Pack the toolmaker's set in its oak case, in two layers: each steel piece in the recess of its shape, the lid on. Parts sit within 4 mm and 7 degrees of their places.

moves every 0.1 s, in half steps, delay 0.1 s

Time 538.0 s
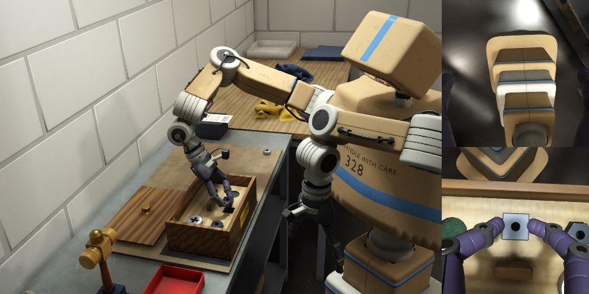C527 R495677516548587485470500405021t500481645i500519645e497596568 L543668449500600500444500583126t500575646i500426647e585588416

hold
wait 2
R502500500
hold
hold
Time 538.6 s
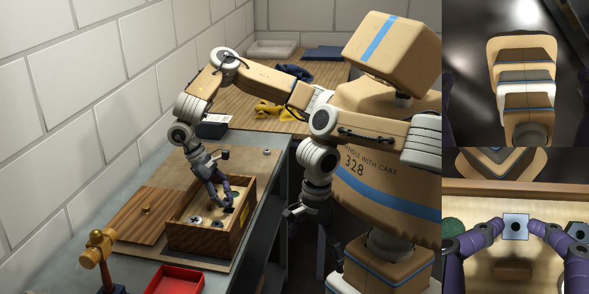C527 R494677516548587485469500405021t500481645i500519645e497596568 L543668449500600500444500583126t500575646i500426647e585588416

hold
R506506502
R508516501500502500500
R506520502
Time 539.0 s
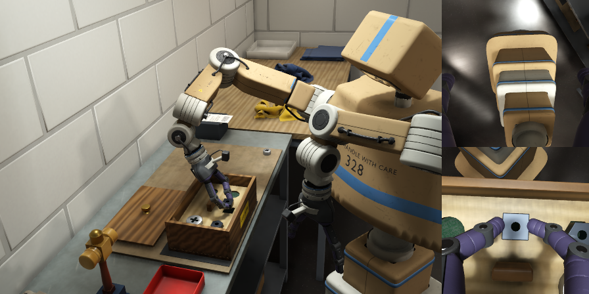C527 R495680516548586485469500405021t500481645i500519645e497597569 L543668449500600500444500583126t500575646i500426647e585588416

R504516502
R504510500
hold
hold
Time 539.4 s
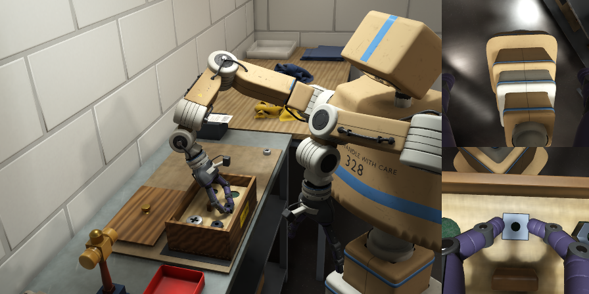C527 R495682516548586484469500405021t500481645i500519645e496599569 L543668449500600500444500583126t500575646i500426647e585588416

R502500500t500525488i500463480
Rt500509497i500486496
Rt500499500i500501500
R504496500t500498500i500502500
R502480502
R501458510500498502500
R496438534501494510500t500493500i500507500
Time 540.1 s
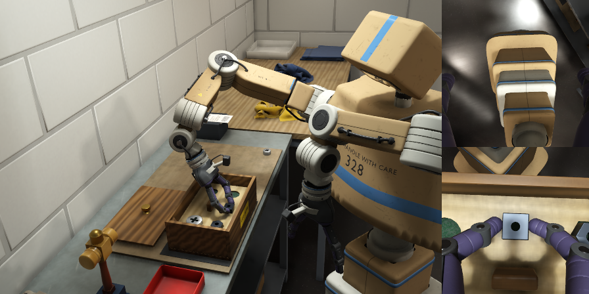C527 R495680517548586484469500405026t500479645i500521646e497596570 L543668449500600500444500583126t500575646i500426647e585588416

R492432563499490516500t500490501i500510501
R486448589499486522500t500490501i500510501
R479470606502482524500t500494501e540464558
R477488610504480526500e544466553
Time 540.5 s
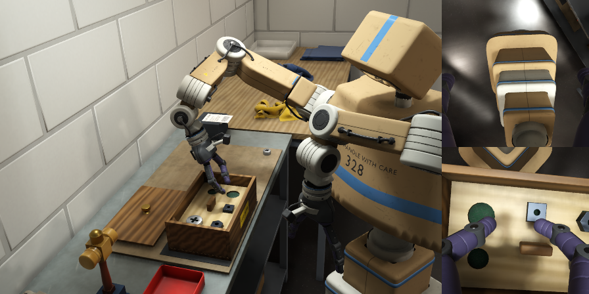C527 R492669529539591486475496403042t500470646i500529646e503590579 L543668449500600500444500583126t500575646i500426647e585588416

R479496610506480526500i500502500e544474553
R479498614506480528500t500499500e546480555
R478500616506480528500e549480551
R477506614508480526500e547486547
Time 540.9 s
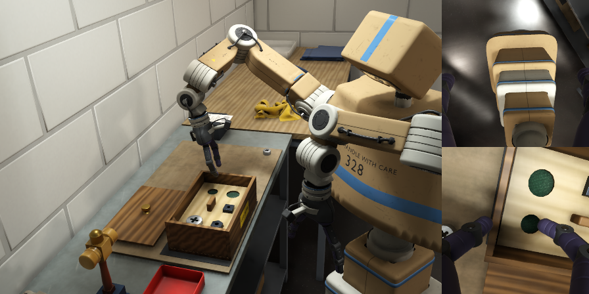C527 R486669555521598492491494401048t500467646i500532647e515584595 L543668449500600500444500583126t500575646i500426647e585588416

R479514610508480526500e541502549
R481534601508482524500
R486552585507486520500
R492558557507490514500
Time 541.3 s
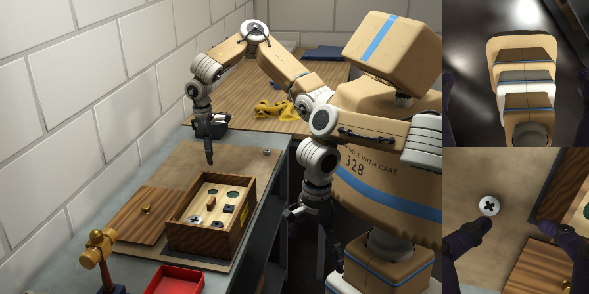C527 R481673574507600497503496400049t500467646i500532647e522585604 L543668449500600500444500583126t500575646i500426647e585588416

R498548526
R501526508504498504500
hold
R504498502
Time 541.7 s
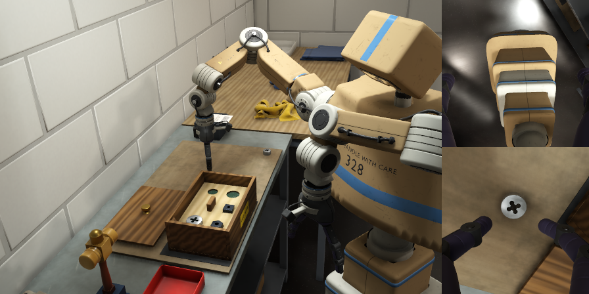C527 R479683582501600500508500400049t500467646i500532647e522592609 L543668449500600500444500583126t500575646i500426647e585588416

hold
R502500500
R502512500
R502528502
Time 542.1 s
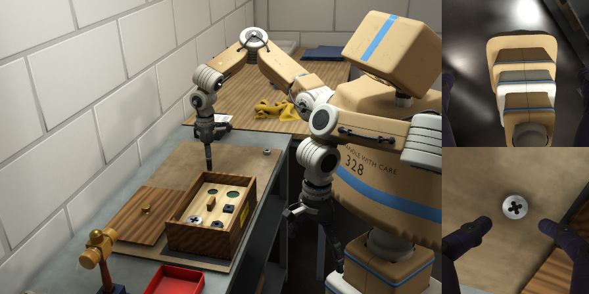C527 R479684582500600500508500400049t500467646i500532647e522592609 L543668449500600500444500583126t500575646i500426647e585588416

R504544502
R504552500
R504544500
R502528500t500506500i500494500
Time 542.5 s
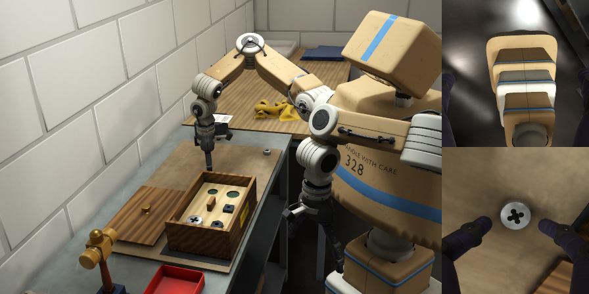C527 R479694582501600500508500400049t500467646i500532647e519599610 L543668449500600500444500583126t500575646i500426647e585588416

R504514500t500512500i500488500
R504504500t500512500i500488500
Rt500504499i500493498
Rt500514494i500477491
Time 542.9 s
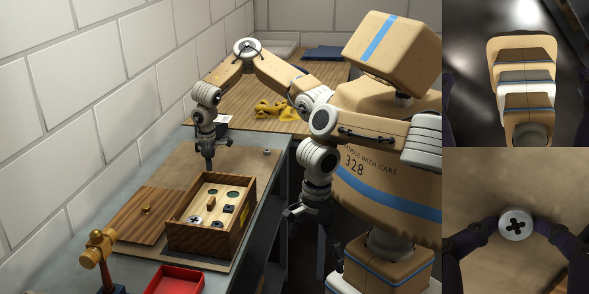C527 R479697582500600500508500400034t500475647i500526647e518600610 L543668449500600500444500583126t500575646i500426647e585588416

Rt500527487i500460479
Rt500535482i500453471
Rt500533483
Rt500534483i500452471
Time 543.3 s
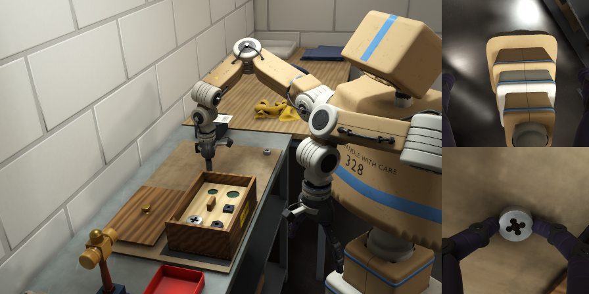C527 R479697582500600500508500400031t500477645i500524646e518600610 L543668449500600500444500583126t500575646i500426647e585588416

hold
hold
R502494500
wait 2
R504494502
hold
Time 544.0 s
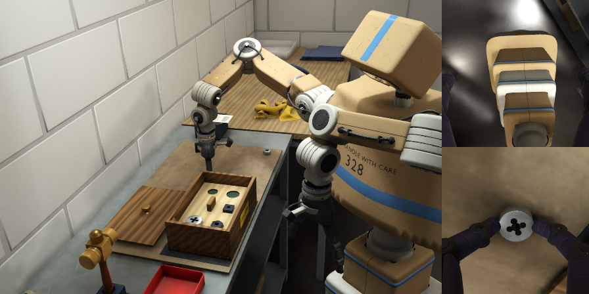C527 R479697582500600500508500400030t500477645i500524646e518600610 L543668449500600500444500583126t500575646i500426647e585588416

hold
R504478500
R504458498
R506430494
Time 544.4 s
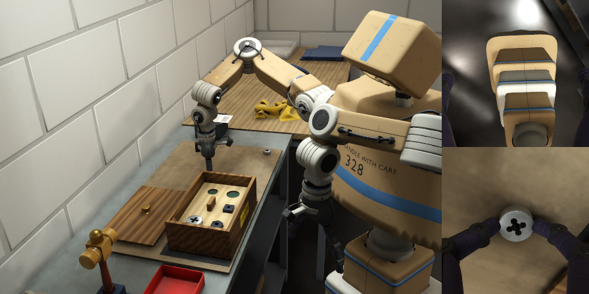C527 R479694583500600500508500400030t500477645i500524646e519598610 L543668449500600500444500583126t500575646i500426647e585588416

R509410483500496500500
R519406461500490500500
R528416438500484500500
R535430420500480500500
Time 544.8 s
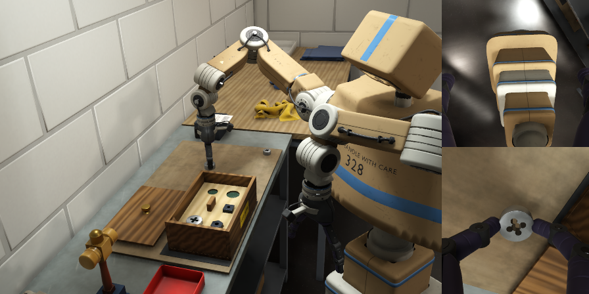C527 R481680579500600500511500401030t500477645i500524646e523590608 L543668449500600500444500583126t500575646i500426647e585588416

R540444409500478498500
R544456405498476498500
R544462403498476500500
R546472401498476500500
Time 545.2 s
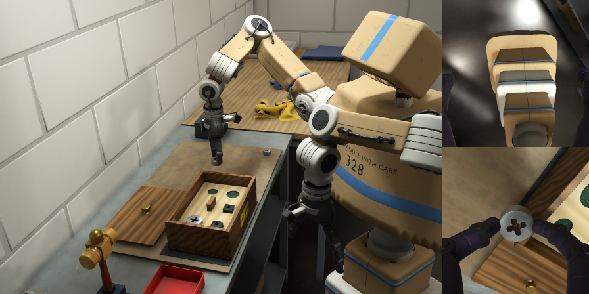C527 R489667558499600501529501404030t500477645i500524646e523578597 L543668449500600500444500583126t500575646i500426647e585588416

R548488401498476498500
R543522415498480498500e460500444
R532552434498484498500
R520560463
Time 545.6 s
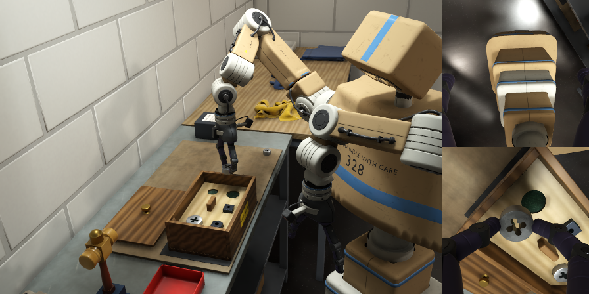C527 R497668540499600501543502410030t500477645i500524646e516575585 L543668449500600500444500583126t500575646i500426647e585588416

R509550485
R506528498
hold
hold
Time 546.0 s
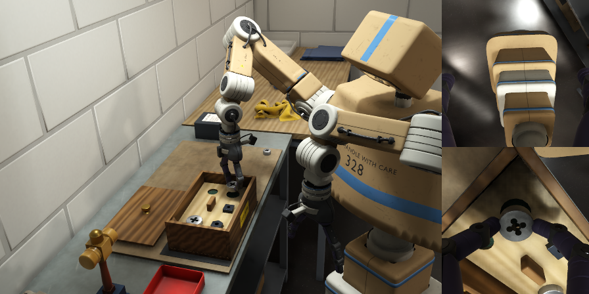C527 R499677537500600501545500411030t500477645i500524646e512578583 L543668449500600500444500583126t500575646i500426647e585588416

hold
hold
hold
R502498498
hold
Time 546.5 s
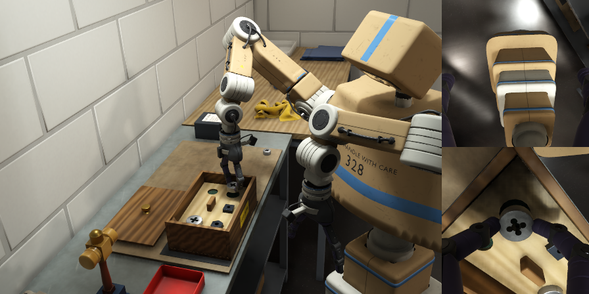C527 R499677537500600500545500411030t500477645i500524646e512578583 L543668449500600500444500583126t500575646i500426647e585588416

hold
R502496500
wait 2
R502506502
R504516504
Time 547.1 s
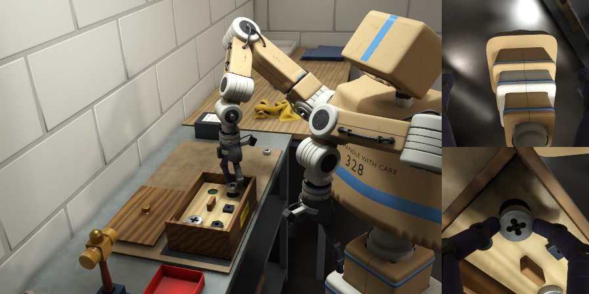C527 R499678537500600500545500411030t500477645i500524646e512579582 L543668449500600500444500583126t500575646i500426647e585588416

R504522502
R502518500
R502508500
hold
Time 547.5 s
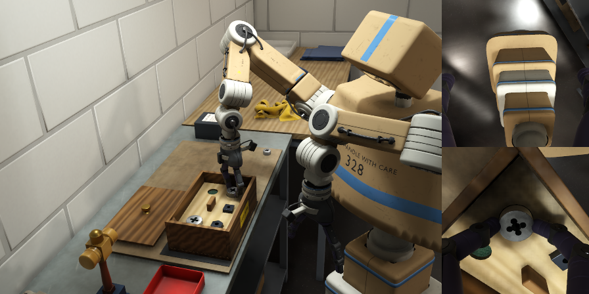C527 R499682537500600500545500411030t500477645i500524646e510581582 L543668449500600500444500583126t500575646i500426647e585588416

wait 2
R502498500t500517494i500473489
R502500500t500501500i500499500
Rt500498500i500502500
R504496500t500498500i500503500
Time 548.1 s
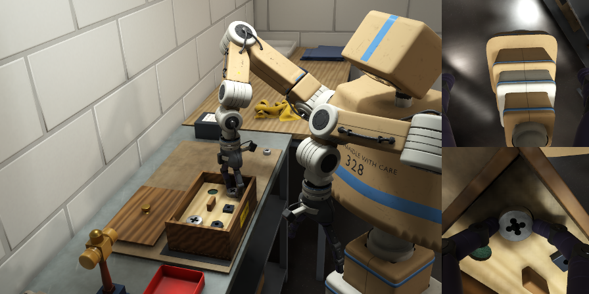C527 R499682537500600500545500411034t500475645i500525646e510581582 L543668449500600500444500583126t500575646i500426647e585588416

R504480500
R502458506
R498440528500502500500t500499500i500501500
R496434556500506498500
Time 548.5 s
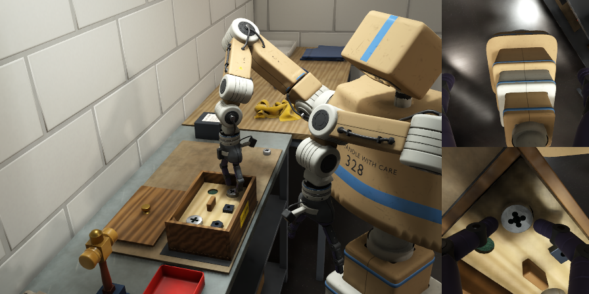C527 R498675539500600500545500411037t500474645i500527646e514578586 L543668449500600500444500583126t500575646i500426647e585588416

R494450585502508496500t500498501i500501501
R495474601502510496500
R499494608504510494500t500498501e543522567
R505504610504512494500t500499500e553504551
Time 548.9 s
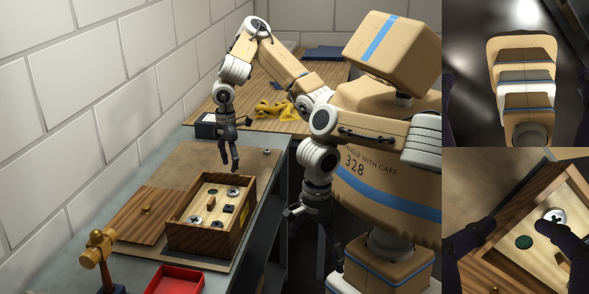C527 R497669559503600499539498408040t500472646i500528647e524583603 L543668449500600500444500583126t500575646i500426647e585588416

R513510609504512494500e557500542
R519512609504512496500e558494532
R525512609506512496500e558492528
R531512608506512496500e556496526
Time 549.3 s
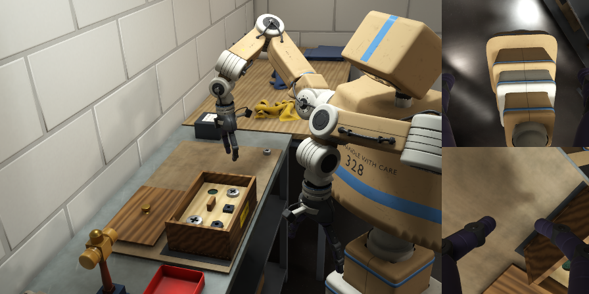C527 R500672581507600500530497405041t500471646i500528647e537582612 L543668449500600500444500583126t500575646i500426647e585588416

R539512604504512496500e552500523
R547514601504514494500
R555514601506514494500e553506521
R560512594506512494500e551508517
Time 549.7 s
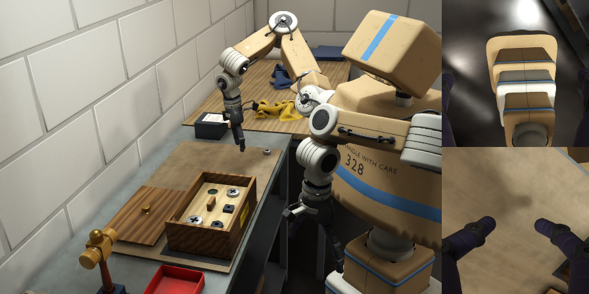C527 R509675603512599500521497402041t500471646i500528647e550583617 L543668449500600500444500583126t500575646i500426647e585588416

R566512586504512496500
R572514583504512496500
R573516577506512494500
R573518569506510494500
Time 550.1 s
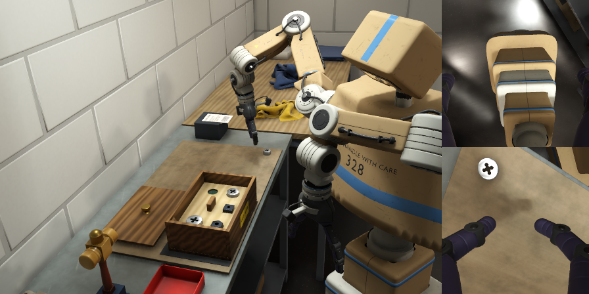C527 R523679620515599500512499401041t500471646i500528647e561583619 L543668449500600500444500583126t500575646i500426647e585588416

R557518550504508496500
R540518533
R523510517
hold
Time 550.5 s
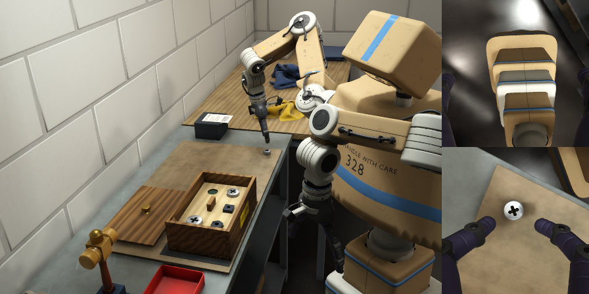C527 R532683628517599501508500400041t500471646i500528647e566584619 L543668449500600500444500583126t500575646i500426647e585588416

hold
hold
R500512498
R500530498
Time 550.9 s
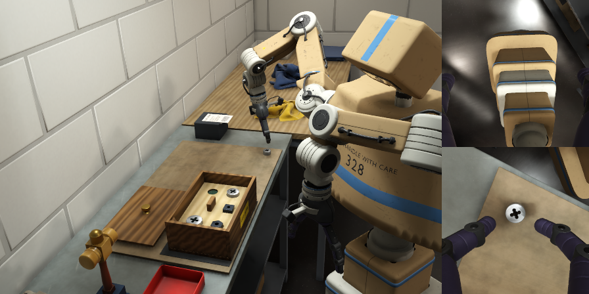C527 R532684628517598501509500400041t500471646i500528647e566585620 L543668449500600500444500583126t500575646i500426647e585588416

R502546498500502500500
R502552498
R502544498
R504530500t500506500i500494500
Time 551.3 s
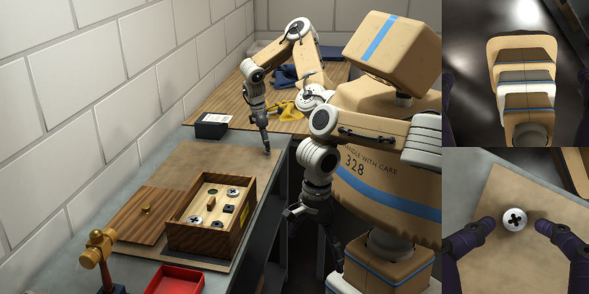C527 R532693628518598501508500400041t500471646i500528647e563589622 L543668449500600500444500583126t500575646i500426647e585588416

R502514500t500512500i500488500
R502504500t500512500i500488500
Rt500504499i500492498
Rt500514494i500477490
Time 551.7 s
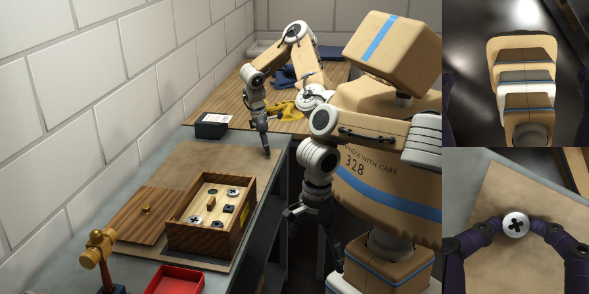C527 R532697628517598501508500400026t500479647i500522648e562592624 L543668449500600500444500583126t500575646i500426647e585588416

Rt500526486i500460477
Rt500534481i500454469
hold
Rt500533482i500453469
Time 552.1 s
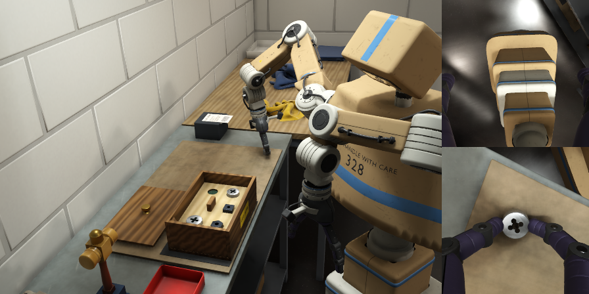C527 R532697628517598501508500400023t500481645i500520646e562592624 L543668449500600500444500583126t500575646i500426647e585588416

R502494498
R500480496
R495464488
R478452465500498500500
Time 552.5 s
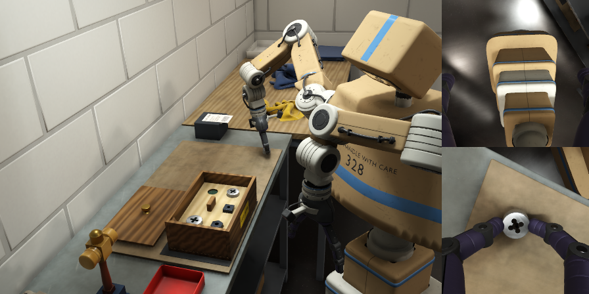C527 R531693627517598501508500400022t500481645i500520646e562590623 L543668449500600500444500583126t500575646i500426647e585588416

R458448443500496500500
R445452423500496500500
R440460414500496500500
R440464410
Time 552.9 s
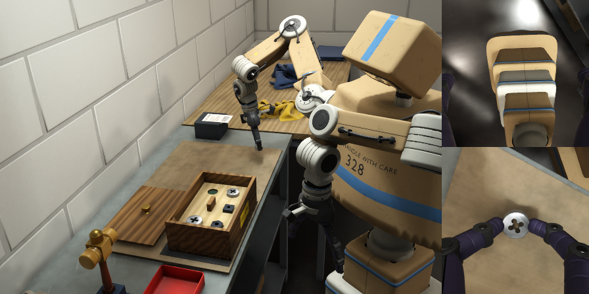C527 R520684613517598503511501401022t500481645i500520646e554587620 L543668449500600500444500583126t500575646i500426647e585588416

R442468412498496500500e430492479
R444468411e428480467
R446468405498496500500e425478459
R448468405498496500500e429488459
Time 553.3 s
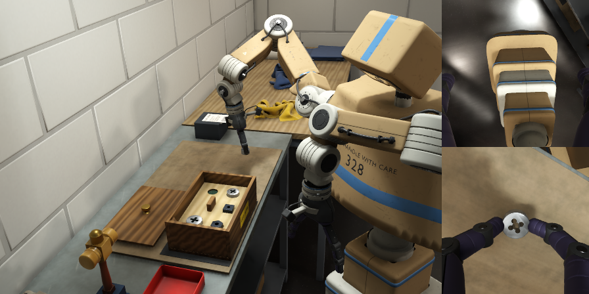C527 R508678594518598503513501401022t500481645i500520646e539583614 L543668449500600500444500583126t500575646i500426647e585588416

R448468405498496502500e429492455
R450468405498496502500e434490448
R450466403498496502500e438482436
R454466405498496500500e443480428
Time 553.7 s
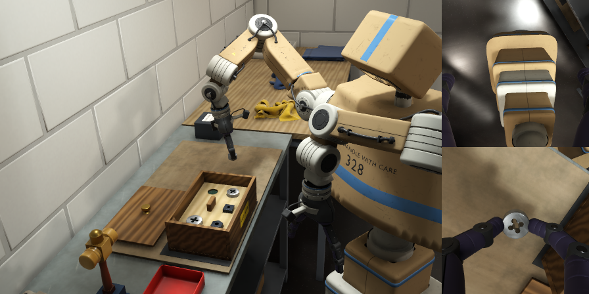C527 R497672574517598504516501401022t500481645i500520646e525580602 L543668449500600500444500583126t500575646i500426647e585588416

R456466403498496500500e449480425
R457472399498496502500
R459482398498496502500e452494417
R464508404498494502500e447512423
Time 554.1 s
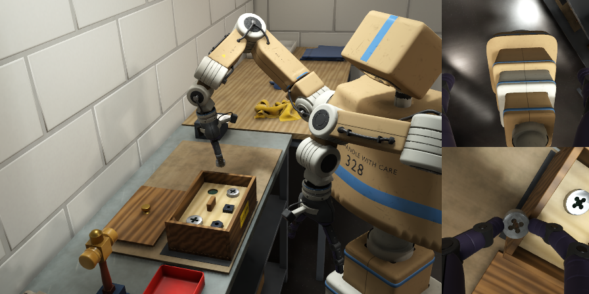C527 R488667553518598505519501402022t500481645i500520646e515577585 L543668449500600500444500583126t500575646i500426647e585588416

R469534418e446530435
R481546449e457534461
R493542480
R500524496
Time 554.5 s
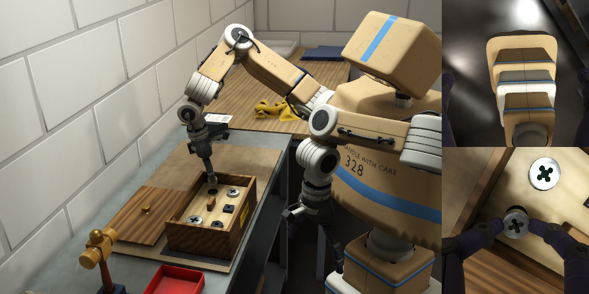C527 R483676542518598505520501402022t500481645i500520646e506583576 L543668449500600500444500583126t500575646i500426647e585588416

hold
hold
R502496500498500500500
hold
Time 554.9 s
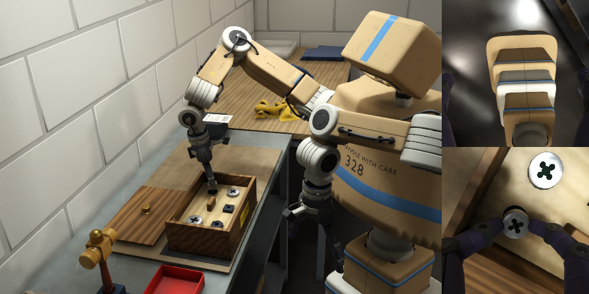C527 R483677541517598504520500402022t500481645i500520646e506583577 L543668449500600500444500583126t500575646i500426647e585588416

hold
R502506502
R502516502
R504520502
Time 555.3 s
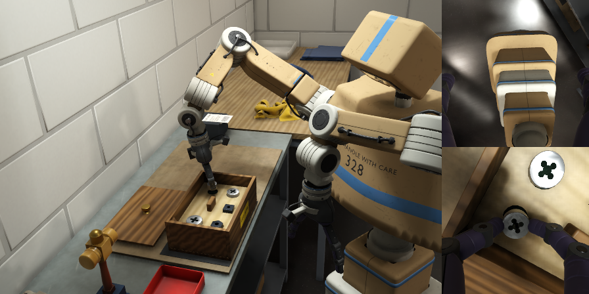C527 R483679542517598503520500402022t500481645i500520646e505585577 L543668449500600500444500583126t500575646i500426647e585588416

R504518500
R504510500
hold
hold
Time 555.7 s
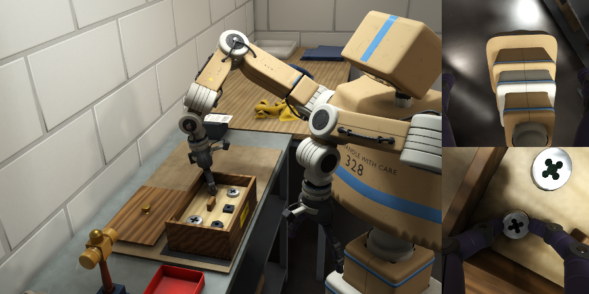C527 R483682542517598503520500402022t500481645i500520646e504586577 L543668449500600500444500583126t500575646i500426647e585588416

R502498500t500517493i500473488
R502500500t500499500i500499500
R502500500t500498500i500502500
R502498500t500497500i500504500
R502482500i500503500
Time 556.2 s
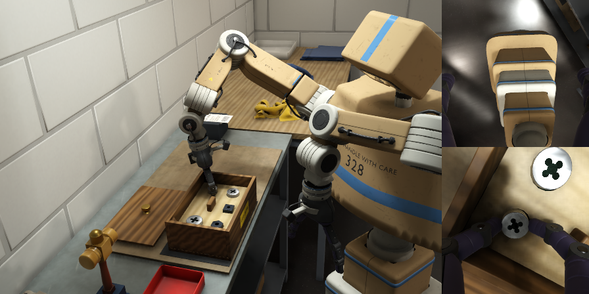C527 R483682542517598503520500402027t500478645i500521646e504586577 L543668449500600500444500583126t500575646i500426647e585588416

R498462500500498502500
R482442497496496506500i500502500
R458434495495494510500t500498500i500503500
R431452492493490516500t500497501e501490482
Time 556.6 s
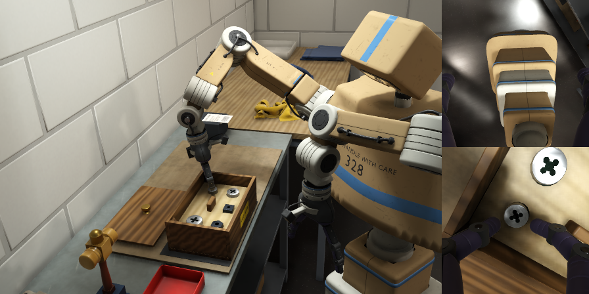C527 R480674541514599502522498403031t500476645i500524646e508581577 L543668449500600500444500583126t500575646i500426647e585588416

R413476490493486520500e485512481
R405498490491486523500e477526481
R401510490492486525500t500499500e477528481
R403514490492486527500
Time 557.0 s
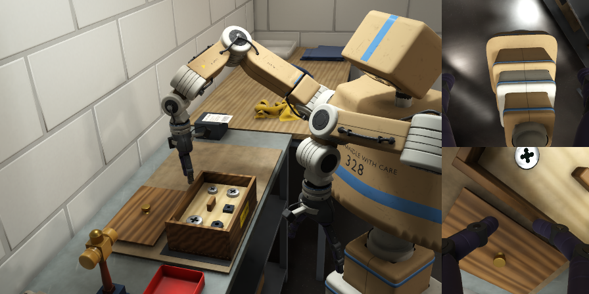C527 R461670540501600497531497405036t500474646i500526646e504585573 L543668449500600500444500583126t500575646i500426647e585588416

R403516490492486527500
R407520490494486526500
R413524490496486524500
R435524492495490520500
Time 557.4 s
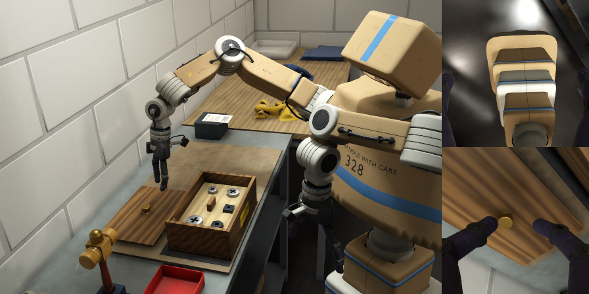C527 R440675537484598491542498409036t500473646i500526646e499591568 L543668449500600500444500583126t500575646i500426647e585588416

R460520497497494514500
R482512499
hold
R504498498
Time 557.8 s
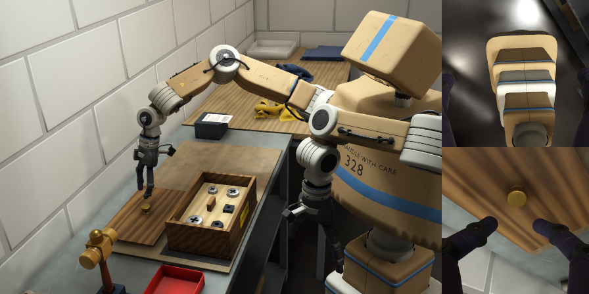C527 R431679537478597489545500411036t500473646i500526646e498594567 L543668449500600500444500583126t500575646i500426647e585588416

hold
hold
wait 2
R506496500
hold
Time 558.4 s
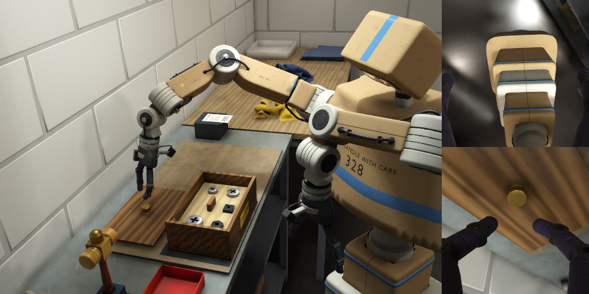C527 R431679536477597489545500411036t500473646i500526646e498594568 L543668449500600500444500583126t500575646i500426647e585588416

hold
hold
R504512500
R504528500
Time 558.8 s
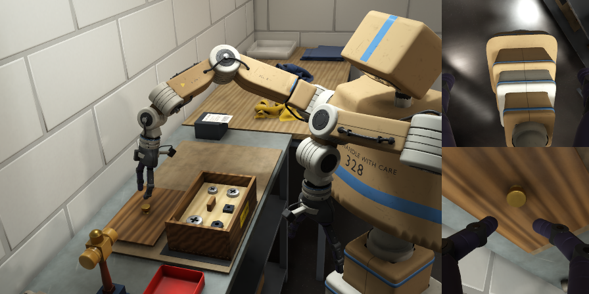C527 R432680536477597489545500411036t500473646i500526646e498594568 L543668449500600500444500583126t500575646i500426647e585588416

R504544500
R504552500
R502544500
R504530500t500505500i500495500
